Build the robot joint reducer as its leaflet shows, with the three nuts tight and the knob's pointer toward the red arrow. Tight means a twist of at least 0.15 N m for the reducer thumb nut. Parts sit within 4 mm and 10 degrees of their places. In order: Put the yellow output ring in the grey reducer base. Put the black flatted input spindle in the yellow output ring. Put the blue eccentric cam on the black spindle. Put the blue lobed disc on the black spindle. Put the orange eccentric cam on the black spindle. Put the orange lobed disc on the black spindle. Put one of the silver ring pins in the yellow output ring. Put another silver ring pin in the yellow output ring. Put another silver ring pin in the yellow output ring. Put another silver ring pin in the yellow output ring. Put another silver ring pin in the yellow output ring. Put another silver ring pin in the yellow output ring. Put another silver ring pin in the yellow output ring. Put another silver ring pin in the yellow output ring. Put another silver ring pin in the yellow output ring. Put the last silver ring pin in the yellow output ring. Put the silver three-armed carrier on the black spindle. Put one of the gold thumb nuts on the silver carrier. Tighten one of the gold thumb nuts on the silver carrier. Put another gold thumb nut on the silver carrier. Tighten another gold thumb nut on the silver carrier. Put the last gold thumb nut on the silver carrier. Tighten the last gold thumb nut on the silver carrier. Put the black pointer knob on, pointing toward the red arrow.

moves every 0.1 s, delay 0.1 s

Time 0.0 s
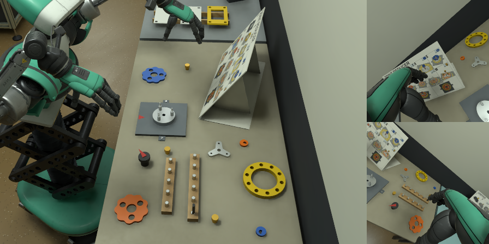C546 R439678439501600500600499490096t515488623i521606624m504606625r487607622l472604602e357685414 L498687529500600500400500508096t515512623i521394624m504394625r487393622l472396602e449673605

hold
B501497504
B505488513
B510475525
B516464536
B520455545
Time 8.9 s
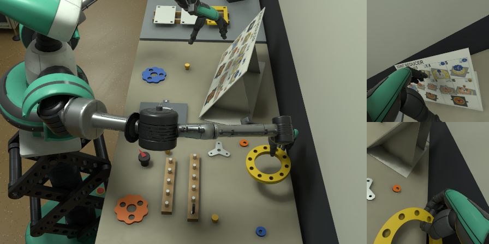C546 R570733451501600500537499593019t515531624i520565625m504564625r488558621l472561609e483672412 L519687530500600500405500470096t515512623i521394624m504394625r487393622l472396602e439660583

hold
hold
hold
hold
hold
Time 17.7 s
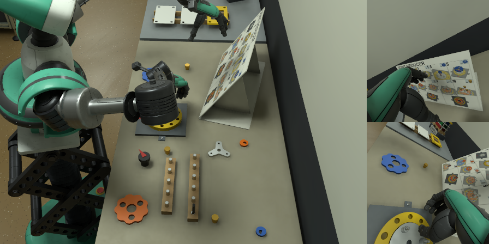C546 R486744519497600499549502587034t515522625i521572626m504572625r488572622l472574609e483659421 L519684530500600500405500470096t515512623i521394624m504394625r487393622l472396602e438656583

R500498500
R500494500e498493500 L500501500e500499500
R500490500e497489500 Le499496500
R499488500e497487500 Le498493501
R499486500e497487499 Le497491501
R499484500e496485499 Le497488501
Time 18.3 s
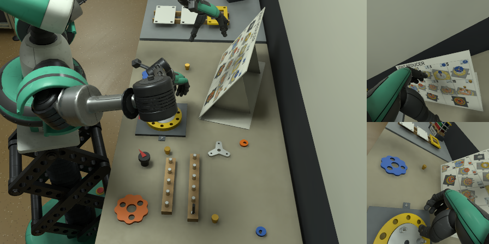C546 R486739519497600499549502587034t515522625i521572626m504572625r488572622l472574609e481653421 L520684530500600500405500470096t515512623i521394624m504394625r487393622l472396602e437654583

R499484499500500500500e496485498 Le498490501
R501480500e496482498 Le497488500
R500479500e496482499 Le497487500
R499479500e496482498 Le497488500
R500480500e497484498 Le498490500
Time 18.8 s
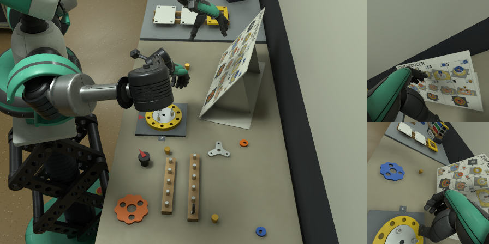C546 R486729519498600499549502587034t515522625i521572626m504572625r488572622l472574609e479644420 L519685530499600500405500470096t515512623i521394624m504394625r487393622l472396602e435647583

R501480500e497483498 Le498489500
R501481499e497481499 Le497486500
R499484499e497481500 L500500500e498485500
R499484499e497481500 Le498487499
R500486499e498484499 Le499491500
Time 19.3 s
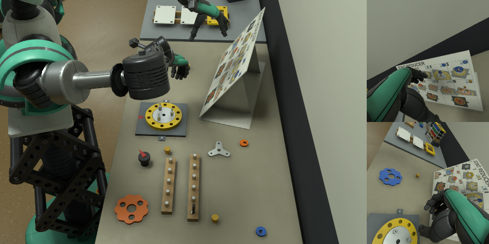C546 R486718519498600500549502587034t515522625i521572626m504572625r488572622l472574609e477634420 L519684530500600500405500470096t515512623i521394624m504394625r487393622l472396602e434640583

R500487500501500499500e498487499 L500499500
R500491500
R499497499
R500497500
hold
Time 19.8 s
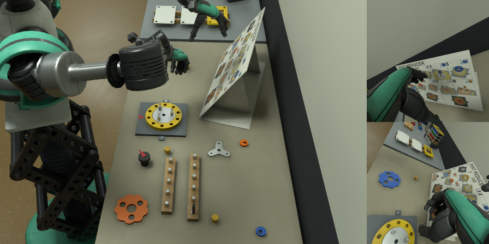C546 R486714519498600500549501587034t515522625i521572626m504572625r488572622l472574609e477631419 L519685530499600500405500470096t515512623i521394624m504394625r487393622l472396602e434639583

hold
hold
Rt500499500i500502500m500499500
R500499500t500491502i499511502m501489494r500494497l501498500
Rt499478501i496521501m501475476r501480484l504484495
Rt500471499i495529498m502474463r502470465l507467477
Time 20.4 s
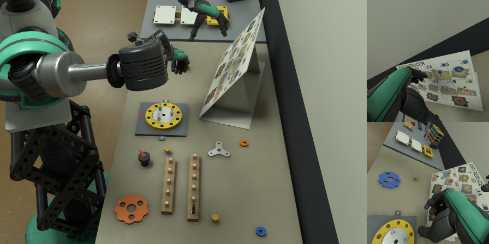C546 R486714519498600500549501587043t515513626i520583627m506558616r488563617l473569609e477630419 L519685530500600500405500470096t515512623i521394624m504394625r487393622l472396602e434639583

Rt500475497i497521497m500486463r502476453l506469460
Ri498513497m500497477r501489463l502485460
Ri498504498m501500487l501497476
Rm501499494r500500494
Rt500503501i498499500m501499496r500500497l500500495
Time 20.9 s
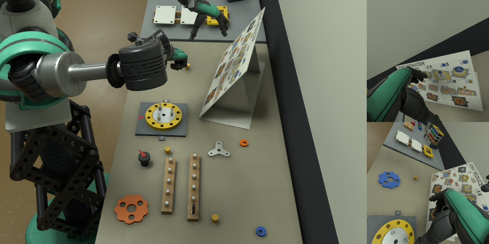C546 R486714519498600500549501587070t515488623i516603625m506544576r490540568l479539563e477630419 L519684530500600500405500470096t515512623i521394624m504394625r487393622l472396602e434639583

R500495496500501500500t500510501i499496501
R501488490500503500500t500515501i500492500
R503480480500506500500t500512500i500490500
R504473469500508500500t500510500i500492499e484482470
R505468462500510500500t500511500i500491500l501500500e477476464
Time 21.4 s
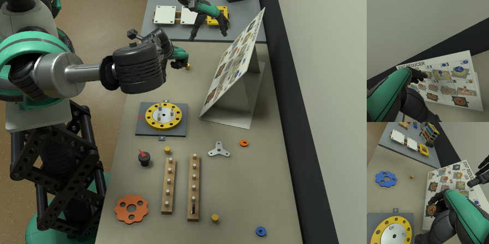C546 R488706511499600501556500583047t515504624i515590626m506543574r490540566l478539559e472626410 L519685530499600500405500470096t515512623i521394624m504394625r487393622l472396602e434639583

R506468459500511500500t500514500i500489500e474483460
R505478457500512500500t500511500i500489500e475499459
R506491456499512500500t500510500i500489500e477509460
R507506454499512500500t500508500i500488500e478518463
R507517453499513500500t500508500i500488500e477525462
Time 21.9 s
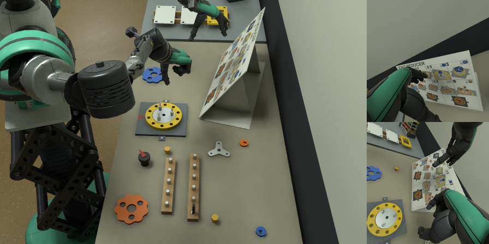C546 R491698488500600502573499569022t515521625i515574626m506543574r490540566l479539560e459626388 L519684530500600500405500470096t515512623i521394624m504394625r487393622l472396602e434638583

R506522452499513500500t500503500i500494500
R506523452499513500500t500504500i500496500
R506523452499513499500t500502499i500496499
R506523452499513499500t501510497i501488497m500500498r500501498l500500498
R506524452499513500500t500502499i500497499m499500500r500501500l501500500
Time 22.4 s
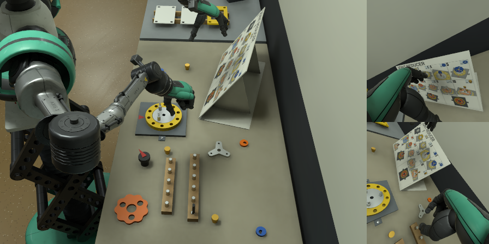C546 R496710462501600502587498549009t515528624i515563625m506543574r490540565l479539559e442646370 L519684530500600500405500470096t515512623i521394624m504394625r487393622l472396602e434638583

R507524451499513500500t501507499i501494499m500500499r500501499l500500499
R507523451499513499500t499497502i499506502m500500501r500500501l500500501e454541488
R506523451499513499500t500500501i500500501e455538495
R506523452499513500500t499496501i499505501e457536499
R507523453499513500500t500498500r500500501
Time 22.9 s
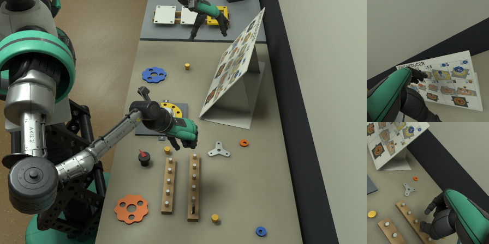C546 R500722436502600501596498527007t515530624i516562625m506543574r490540566l478539559e417669365 L519684530500600500405500470096t515512623i521394624m504394625r487393622l472396602e434639583

R507523452499513499500e465527506
R507523452499513499500e468526509
R506523454499513499500i500501500e476518508
R506521455499513499500
R505519462499511500500
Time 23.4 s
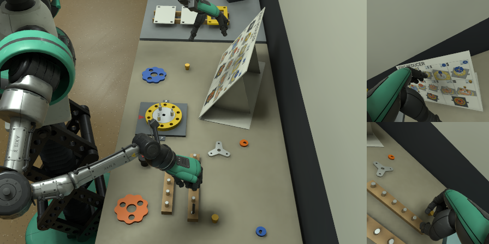C546 R503733413503600500600497505010t515528624i515565625m506543574r490540566l478539560e404679368 L519684530500600500405500470096t515512623i521394624m504394625r487393622l472396602e434638583

R504515473499507500500
R503509486500504499500
R501504495
hold
hold
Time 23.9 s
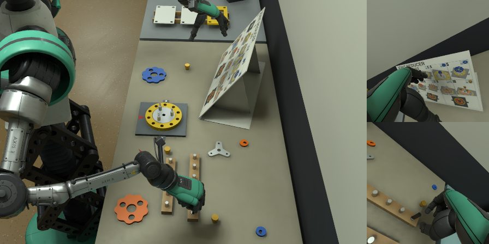C546 R505739402504600500600496495011t515528624i515565625m506543574r490540566l478539560e401681369 L519684530500600500405500470096t515512623i521394624m504394625r487393622l472396602e434638583

hold
hold
R505504504
R509509508t500502500i500497500
R507512507499499500500t500505500i500495500
R503512504i500495500e507499499
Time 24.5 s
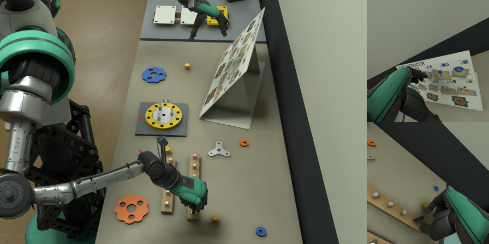C546 R508742405504600499600496496008t515530624i515563626m506543574r490540566l478539560e405682369 L519684530500600500405500470096t515512623i521394624m504394625r487393622l472396602e434638583

R500508501500500500500t500504500i501495500
Rt500504500i501495500
Ri501495500
Rt500504500i500495500
Rt500501500i500498500
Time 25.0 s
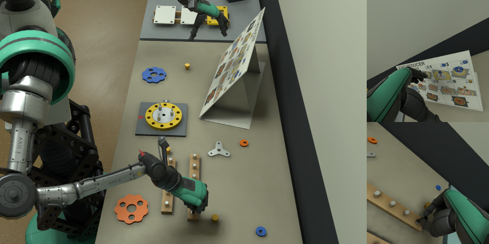C546 R508744405504600499600496496000t515535624i516556626m506543574r490540566l478539560e405682369 L519684530500600500405500470096t515512623i521394624m504394625r487393622l472396602e434638583

Rt500504499i500495498m500500499r500500499
Rt501508497i502491496m500500497r500500497l500500498
Rt501511496i502489495l501500497
R500499500t501511496m500500497r500500497
R500495500t501511496m500500497r500500497l501501497
R500491500m500500497r500500497
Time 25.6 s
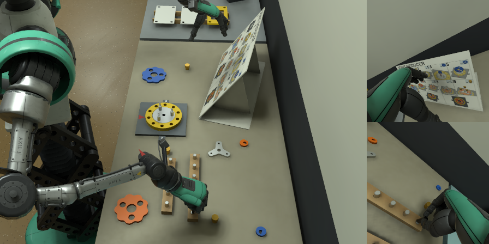C546 R508744405504600499600496496000t515536624i516555625m506544571r490540563l479539557e405682369 L519684530500600500405500470096t515512623i521394624m504394625r487393622l472396602e434638583

R500488500t501511497i502489497m500500497r500500497l500500498
R500485501m500500497r500501497l500500498
R499484507
R496486516m500500497r500501497l500501498
R493486528
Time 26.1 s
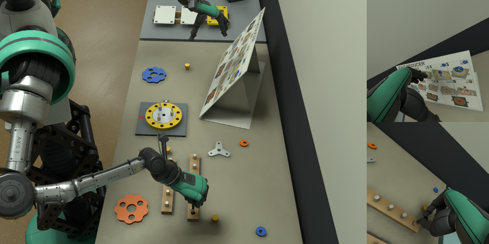C546 R507738406504600499600496496000t515537624i517555626m506544567r490541559l479540554e405681368 L519684530500600500405500470096t515512623i521394624m504394625r487393622l472396602e434638583

R490486539e513499499
R488490547m500501498r500501499l500501499e520498499
R487495551e527499501
R488497552e533501503
R487497552501499500500r499501499l500500499
